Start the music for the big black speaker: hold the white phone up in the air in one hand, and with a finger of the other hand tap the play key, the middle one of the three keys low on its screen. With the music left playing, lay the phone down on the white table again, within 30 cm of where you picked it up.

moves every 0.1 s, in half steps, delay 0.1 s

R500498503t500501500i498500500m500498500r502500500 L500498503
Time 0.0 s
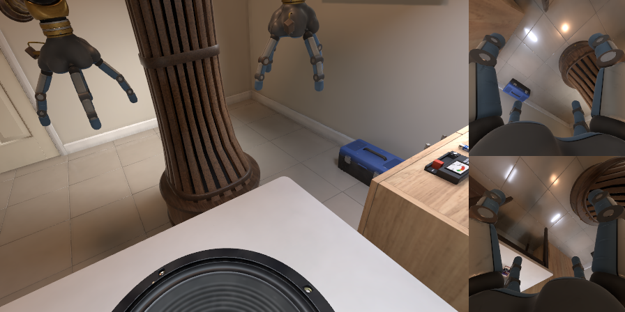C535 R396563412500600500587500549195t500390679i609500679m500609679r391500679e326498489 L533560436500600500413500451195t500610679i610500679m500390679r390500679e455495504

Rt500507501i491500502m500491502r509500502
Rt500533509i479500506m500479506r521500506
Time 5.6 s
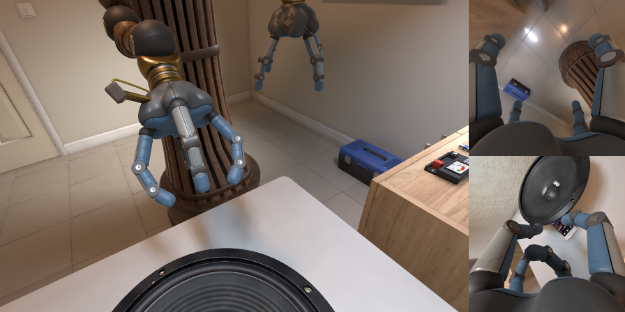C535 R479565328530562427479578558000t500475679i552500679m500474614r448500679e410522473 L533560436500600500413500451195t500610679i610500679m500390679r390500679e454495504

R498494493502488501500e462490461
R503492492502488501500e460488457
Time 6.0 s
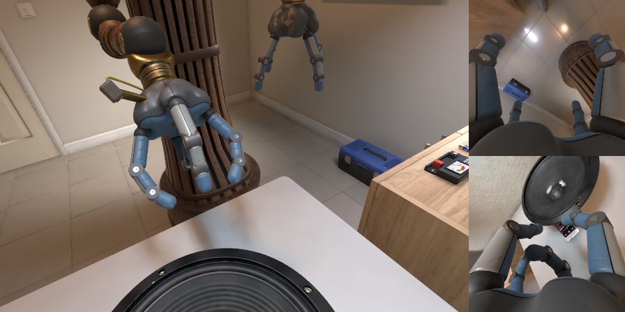C535 R479564326535563430473578557000t500475679i552500679m500474614r448500679e402520466 L533560436500600500413500451195t500610679i610500679m500390679r390500679e454495504

R496494495502482501500e438472442
R497496498502486501500e451476452
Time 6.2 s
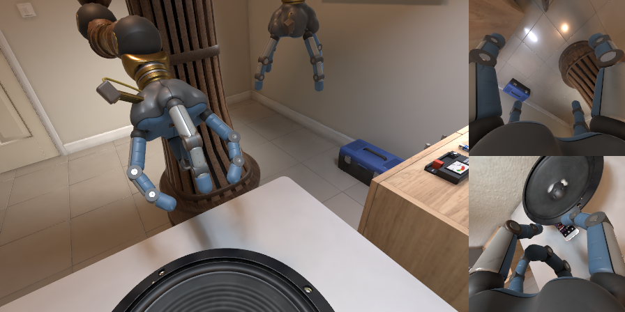C535 R479564326538564433469577556000t500475679i552500679m500474614r448500679e396519462 L533560436500600500413500451195t500610679i610500679m500390679r390500679e454495504

R497498500
hold
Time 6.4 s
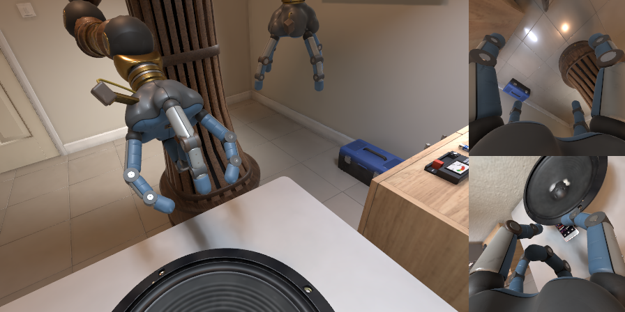C535 R478564325540564435466577555000t500475679i552500679m500474614r448500679e391516457 L533560436500600500413500451195t500610679i610500679m500390679r390500679e454495504

hold
hold
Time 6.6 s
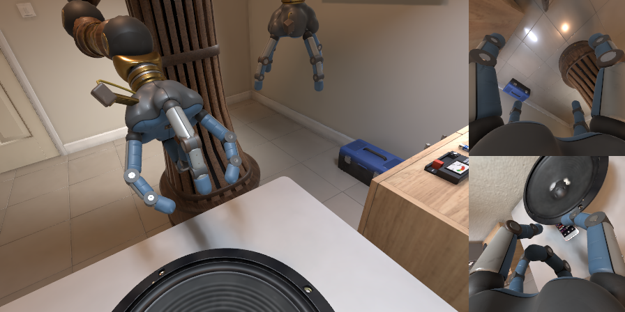C535 R479564325541564435466577555000t500475679i552500679m500474614r448500679e390516457 L533560436500600500413500451195t500610679i610500679m500390679r390500679e454495504

hold
R499498502
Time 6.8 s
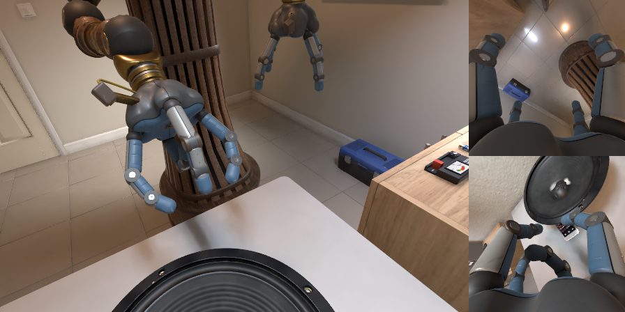C535 R479564325541564435466577555000t500475679i552500679m500474614r448500679e390516457 L533560436500600500413500451195t500610679i610500679m500390679r390500679e454495504

R499496502
hold
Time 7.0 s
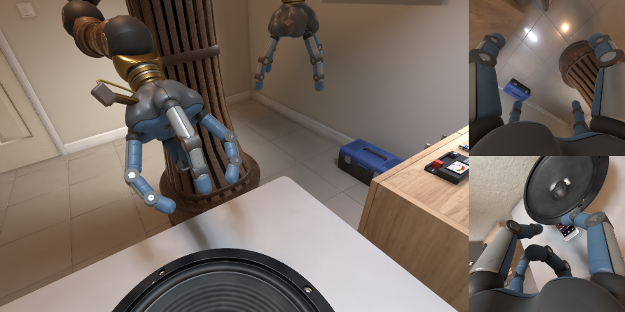C535 R479564325541564435466577555000t500475679i552500679m500474614r448500679e390516457 L533560436500600500413500451195t500610679i610500679m500390679r390500679e454495504

hold
hold
R503502502 L500504503
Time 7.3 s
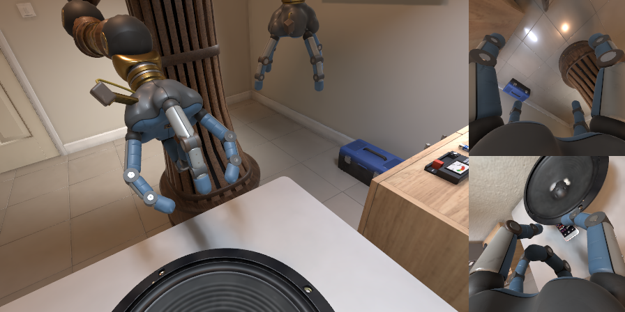C535 R479564325541564435466577555000t500475679i552500679m500474614r448500679e390516457 L533560436500600500413500451195t500610679i610500679m500390679r390500679e454495504

R500512503e499510492 L500514503e504514495
R500524503e499526492 L500526503e504528495
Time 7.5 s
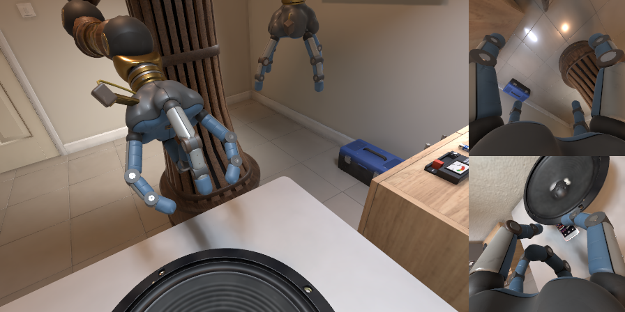C535 R479564325541564435466577555000t500475679i552500679m500474614r448500679e390516457 L533561436500600500413500451195t500610679i610500679m500390679r390500679e454495504

R500536503e500536493 L500536503e504538495
R500544503e502538494 L500544503e504540498
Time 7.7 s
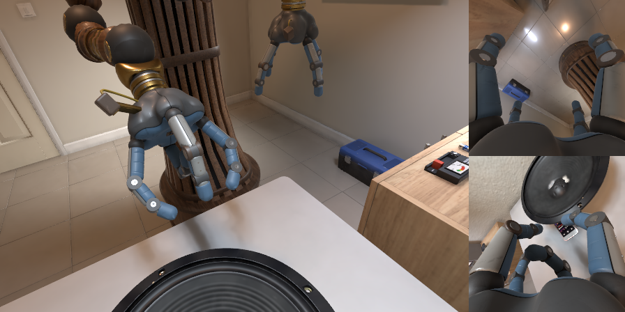C535 R479568325541564435466577555000t500475679i552500679m500474614r448500679e390519456 L533564436500600500413500451195t500610679i610500679m500390679r390500679e454498504

R500548503e502538494 L500548503e504542498
R502542504e502538494 L500544503e502540497
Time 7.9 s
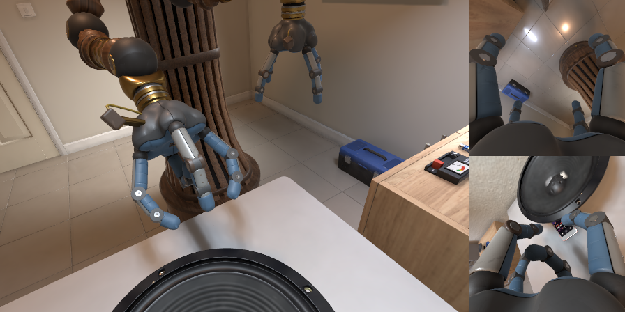C535 R479574325541564435466576555000t500475679i552500679m500474614r448500679e390523456 L533570436500600500413500451195t500610679i610500679m500390679r390500679e454503504

R500536503e500538493 L500538503e504540495
R500536503e500538493 L500538503e504540495
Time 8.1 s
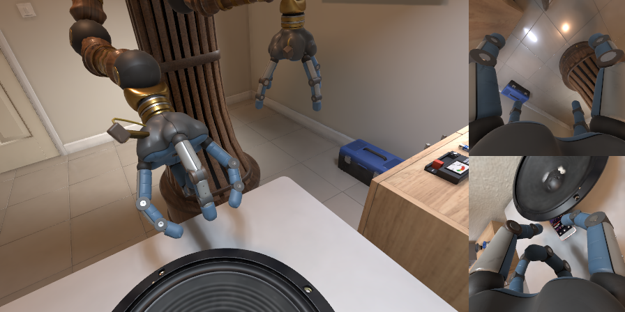C535 R479578325541564435466577555000t500475679i552500679m500474614r448500679e390528457 L533575436500600500413500451195t500610679i610500679m500390679r390500679e454507504

R500538503e500538493 L502540504e504540495
R500538503e502538494 L500540503e504540495
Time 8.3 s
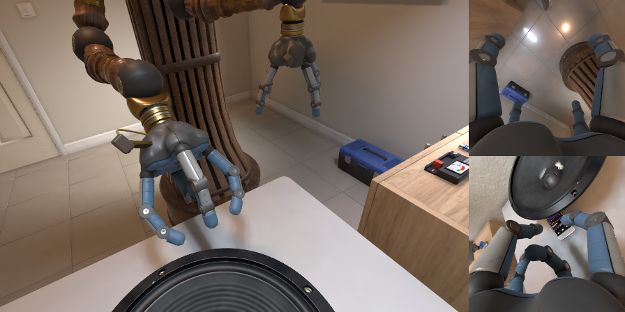C535 R479583325541564435466577555000t500475679i552500679m500474614r448500679e390532456 L533579436500600500413500451195t500610679i610500679m500390679r390500679e455512504

R500538503e502538494 L500538503e502540497
R500538503e499538494 L500538503e502540497
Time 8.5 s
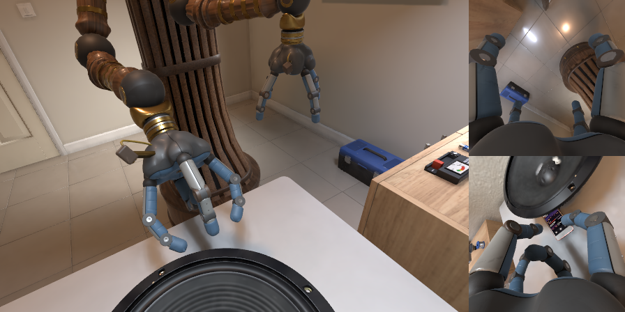C535 R479587325541564435466577555000t500475679i552500679m500474614r448500679e390537457 L533584436500600500413500451195t500610679i610500679m500390679r390500679e455516504

R500538503e499538494 L500540503e504540495
R500538503e500538493 L500540503e504540495
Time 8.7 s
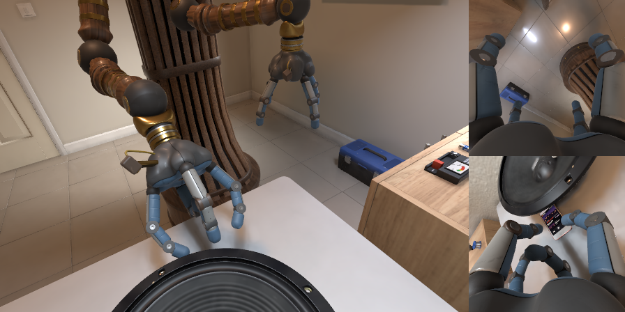C535 R479592325541564435466577555000t500475679i552500679m500474614r448500679e390541457 L533588436500600500413500451195t500610679i610500679m500390679r390500679e455521504

R500538503e500538493 L500538503e504540495
R500538503e502538494 L500540503e502540497
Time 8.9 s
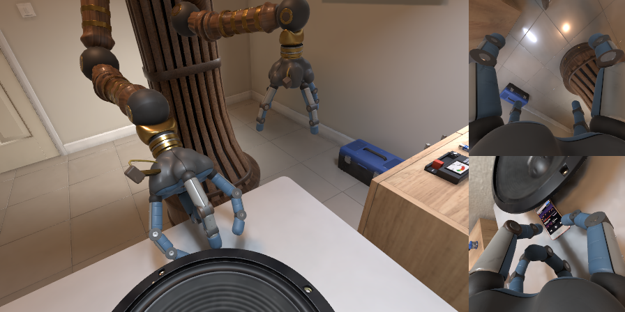C535 R479597325541564435466577555000t500475679i552500679m500474614r448500679e390546456 L533593436500600500413500451195t500610679i610500679m500390679r390500679e455525504

R500534503e501538496 L500536503e502538494
R500524503e499538494 L500526503e500536493
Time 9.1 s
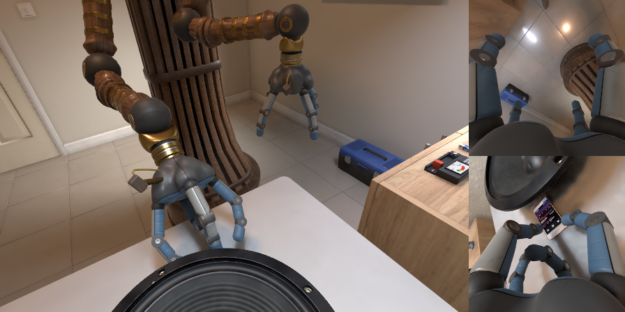C535 R479601325541564435466577555000t500475679i552500679m500474614r448500679e390550456 L533597436500600500413500451195t500610679i610500679m500390679r390500679e455530504

R500510503e498522493 L502512501e502520494
hold
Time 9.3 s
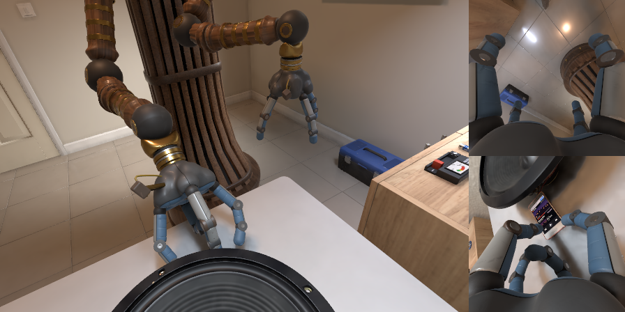C535 R479604325541564435466577555000t500475679i552500679m500474614r448500679e390555457 L533600436500600500413500451195t500610679i610500679m500390679r390500679e454534504

L500498503
hold
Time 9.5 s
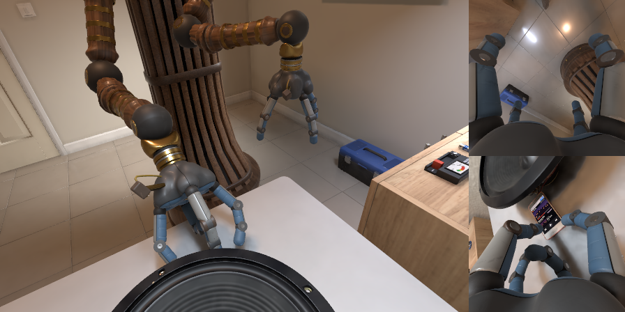C535 R479603325541564435466577555000t500475679i552500679m500474614r448500679e390556456 L533600436500600500413500451195t500610679i610500679m500390679r390500679e454535504

hold
R500500500
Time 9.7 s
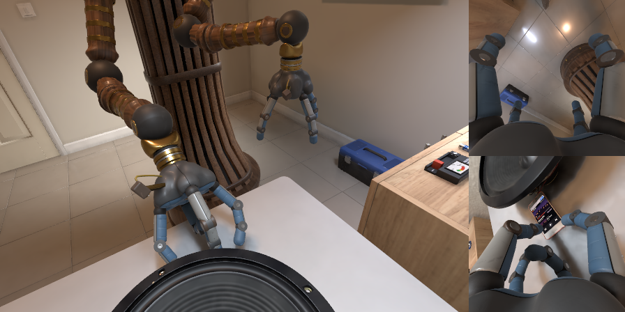C535 R479603325541564435466577555000t500475679i552500679m500474614r448500679e390556456 L533600436500600500413500451195t500610679i610500679m500390679r390500679e454535504

R500504497
R499508492e493488477
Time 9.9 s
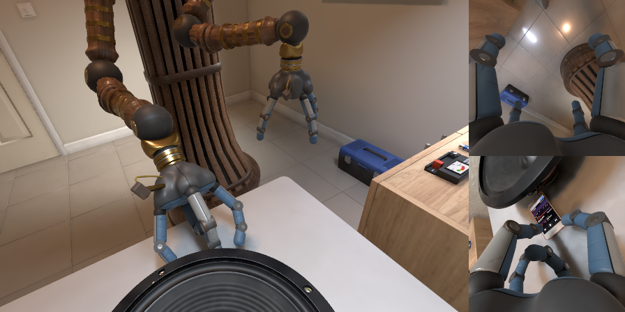C535 R479604325541564435466577555000t500475679i552500679m500474614r448500679e390556456 L533600436500600500413500451195t500610679i610500679m500390679r390500679e454535504

R501516486500498500500e484480462
R500520480e484474455
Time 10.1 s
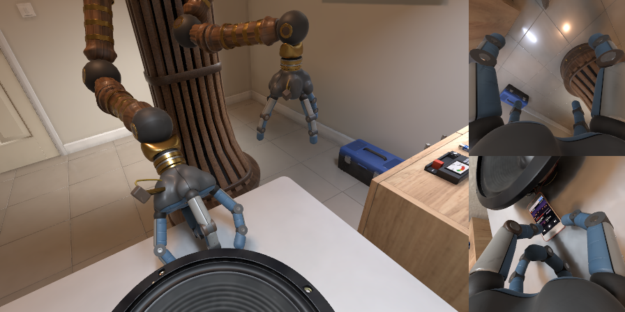C535 R479605324541564435466577555000t500475679i552500679m500474614r448500679e389555455 L533600436500600500413500451195t500610679i610500679m500390679r390500679e454535504

R502520481e490474460
R505516486e497478465
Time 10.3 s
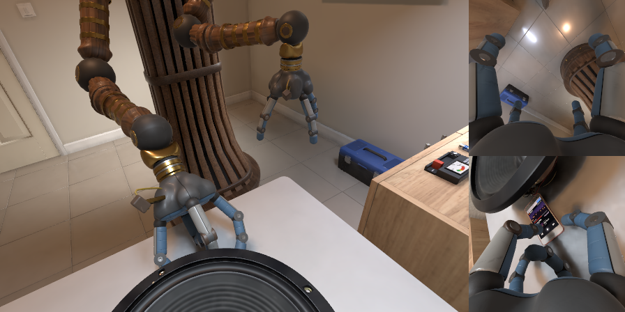C535 R479608321541564435466577554000t500475679i552500679m500474614r448500679e387552450 L533600436500600500413500451195t500610679i610500679m500390679r390500679e454535504

R506510492e498484470
R504506498e497486478
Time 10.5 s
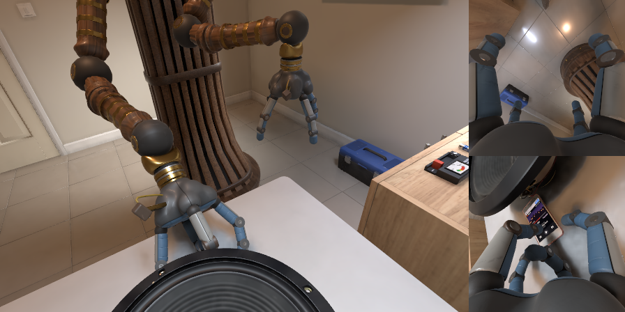C535 R480610319541564436466576555000t500475679i552500679m500474614r448500679e387550447 L533600436500600500413500451195t500610679i610500679m500390679r390500679e454535504

hold
R500498503
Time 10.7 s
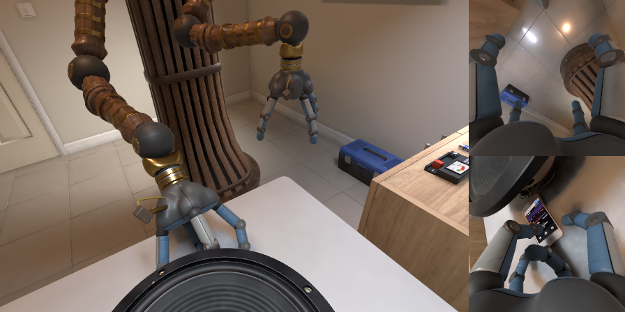C535 R480611319541564435466577554000t500475679i552500679m500474614r448500679e386549445 L533600436500600500413500451195t500610679i610500679m500390679r390500679e454535504

hold
R502498501499500502500
hold
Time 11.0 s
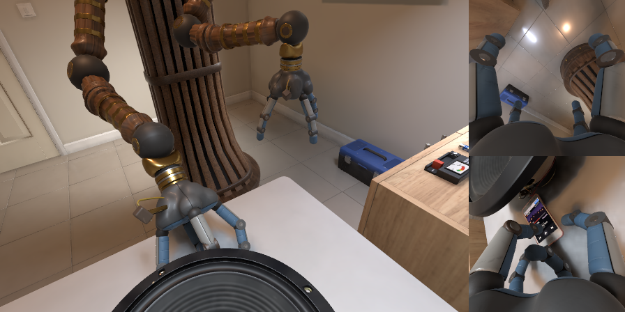C535 R480611319541564435466577554000t500475679i552500679m500474614r448500679e386549445 L533600436500600500413500451195t500610679i610500679m500390679r390500679e454535504

hold
R500496503i488500500r512500500
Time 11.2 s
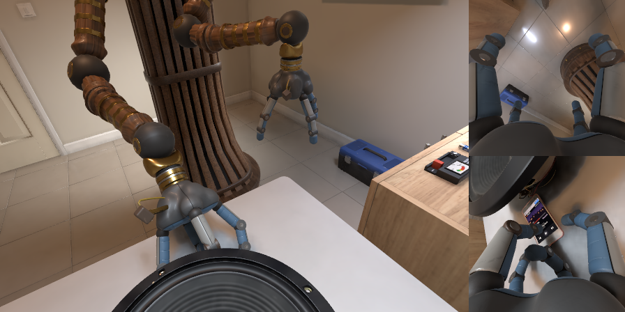C535 R480611319541564435465577554000t500475679i552500679m500474614r448500679e386549445 L533600436500600500413500451195t500610679i610500679m500390679r390500679e454535504

Ri491500502r509500502
Ri491500502r509500502
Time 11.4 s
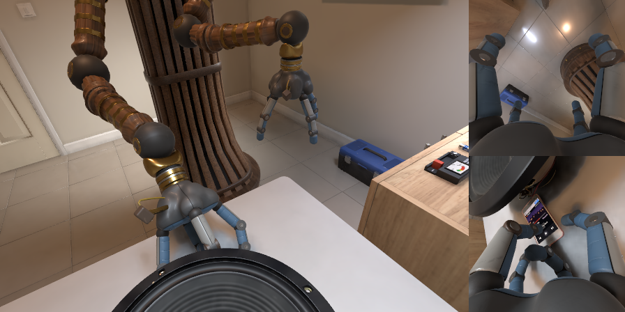C535 R480611319541564435465577554000t500475679i550500679m500474614r450500679e386549445 L533600436500600500413500451195t500610679i610500679m500390679r390500679e454535504

Ri489500500r511500500
Ri487500498r513500498
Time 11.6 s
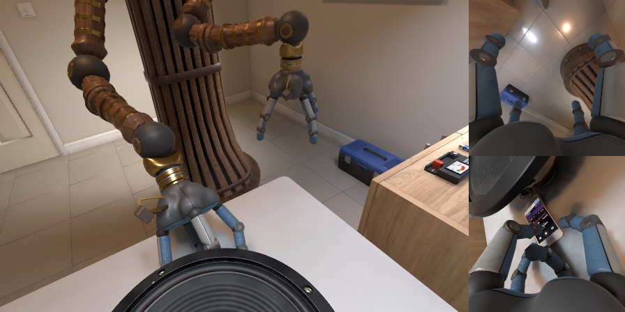C535 R480610319541564435465577554000t500475679i543500681m500474614r457500681e386549445 L533600436500600500413500451195t500610679i610500679m500390679r390500679e454535504

Ri485500497r515500497
Rr515501496
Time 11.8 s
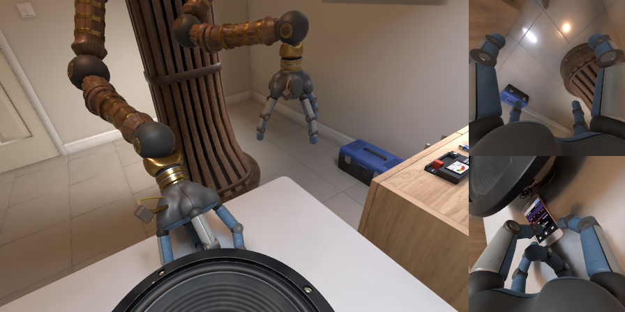C535 R480610319541564435465577554000t500475679i540500681m500474614r460500681e386549445 L533600436500600500413500451195t500610679i610500679m500390679r390500679e454535504

Ri493503498r508502498
Ri493504498r506504498
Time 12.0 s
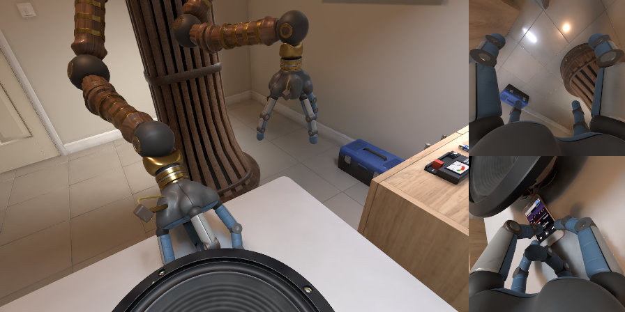C535 R480610319541564435465577554000t500475679i535498681m500474614r465498681e386549445 L533600436500600500413500451195t500610679i610500679m500390679r390500679e454535504

hold
Ri494504498r505504499
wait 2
R501502508
R502502517e492498497
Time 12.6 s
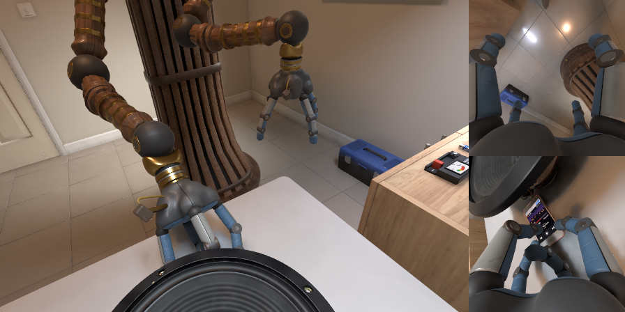C535 R480610319541564435466577554000t500475679i535499681m500474614r465499681e386549445 L533600436500600500413500451195t500610679i610500679m500390679r390500679e454535504

R507502533e483500502
R509500550e480504513
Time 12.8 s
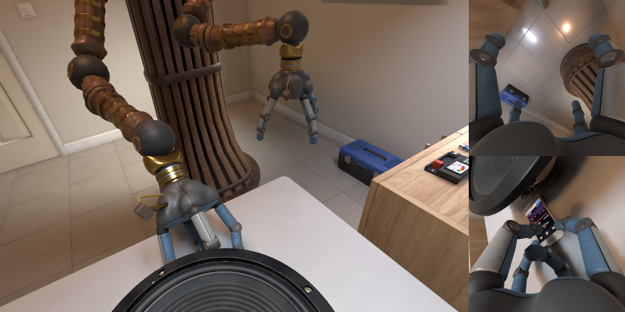C535 R480610320541564435466577554000t500475679i535499681m500474614r465499681e385549445 L533600436500600500413500451195t500610679i610500679m500390679r390500679e454535504

R516500568e476508522
R517500579e472508524
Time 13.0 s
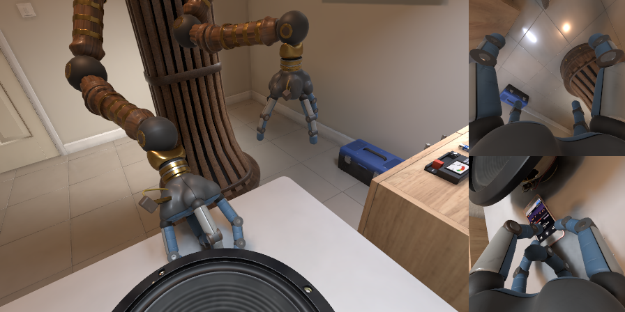C535 R481609325541564435466577554000t500475679i535500681m500474614r465499681e382550447 L533600436500600500413500451195t500610679i610500679m500390679r390500679e454535504

R518502585e472508524
R517502586e480512533
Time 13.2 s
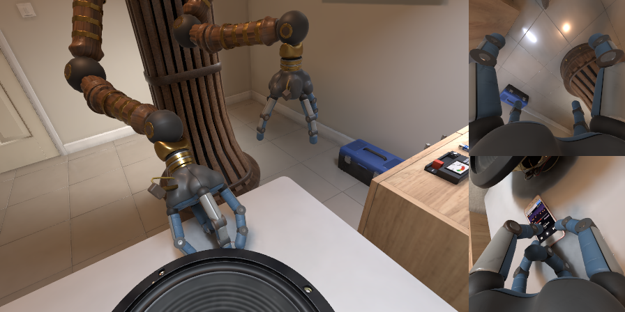C535 R483609333541564435466577554000t500475679i535501681m500474614r465500681e379551451 L533600436500600500413500451195t500610679i610500679m500390679r390500679e454535504

R518502582e493520542
R518502572e500522546
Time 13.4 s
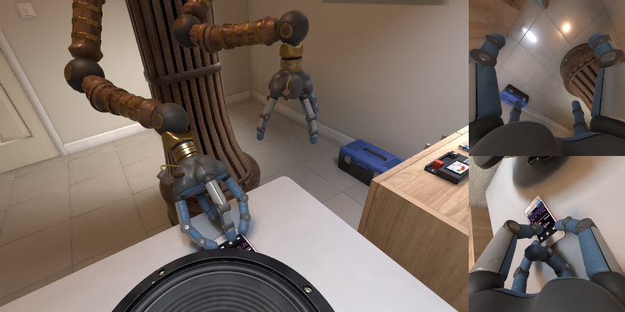C535 R485609342541564435466577554000t500475679i535501681m500474614r465500681e377553455 L533600436500600500413500451195t500610679i610500679m500390679r390500679e454535504

R513502553e504516534
R508502536e503508520
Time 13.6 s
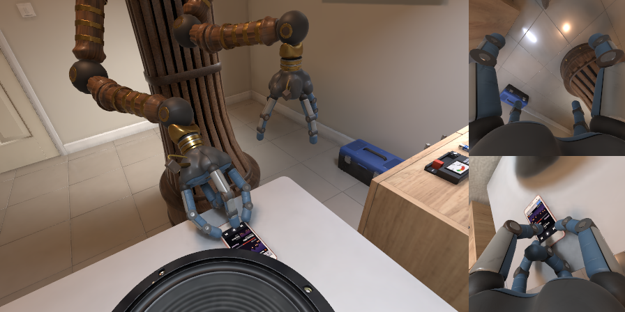C535 R486609349541564435466577554000t500475679i535501681m500474614r465500681e377555461 L533600436500600500413500451195t500610679i610500679m500390679r390500679e454535504

R505502519e502504507
Re501500498
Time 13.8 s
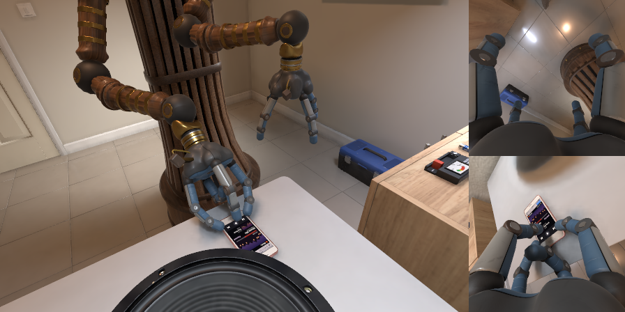C535 R487609353541564435466577554000t500475679i535501681m500474614r465500681e377557464 L533600436500600500413500451195t500610679i610500679m500390679r390500679e454535504

hold
hold
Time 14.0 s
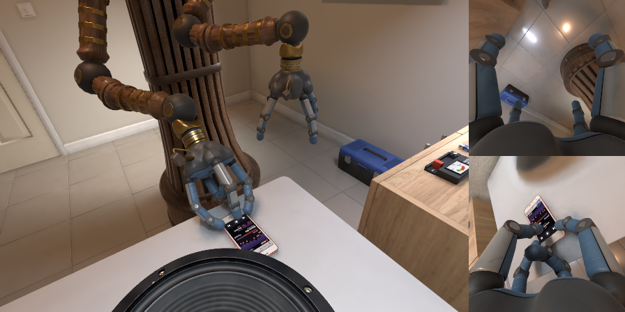C535 R487609353541564435466577554000t500475679i535500681m500474614r465500681e377557464 L533600436500600500413500451195t500610679i610500679m500390679r390500679e454535504

Ri510500500r490500500
Ri509500499r491500499
Ri509500499r491500499
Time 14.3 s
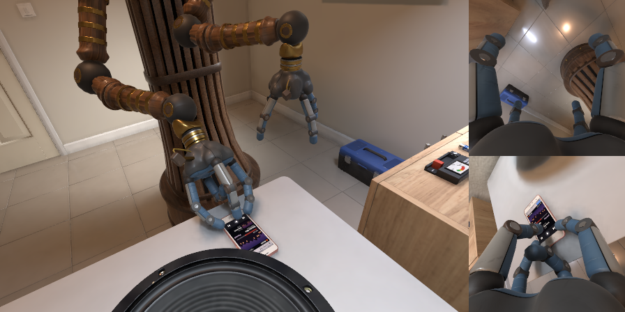C535 R487609353541564435466577554000t500475679i536500681m500474614r465500681e377557464 L533600436500600500413500451195t500610679i610500679m500390679r390500679e454535504

Ri510501499r489500500
Ri508500500r493500500
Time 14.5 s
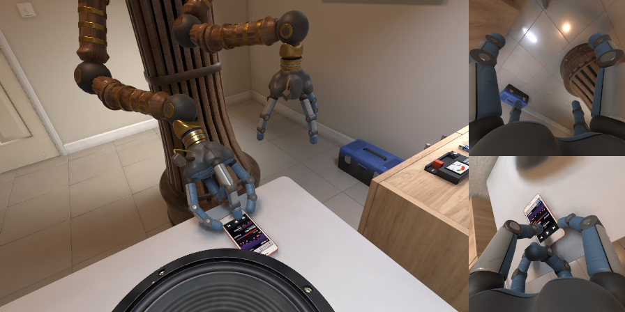C535 R488610354541564435465577554000t500475679i543500680m500474614r457500680e377557464 L533600436500600500413500451195t500610679i610500679m500390679r390500679e454535504

Ri504500500
Rr499500499
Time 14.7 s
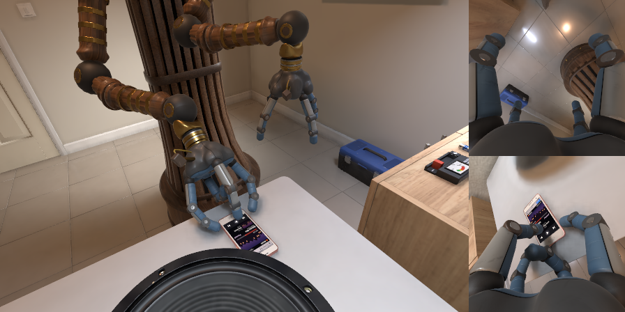C535 R488610354541564435465577554000t500475679i549501680m500474614r451500681e377557464 L533600436500600500413500451195t500610679i610500679m500390679r390500679e454535504

Ri500500499
Rr500500499
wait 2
R500486503502500501500
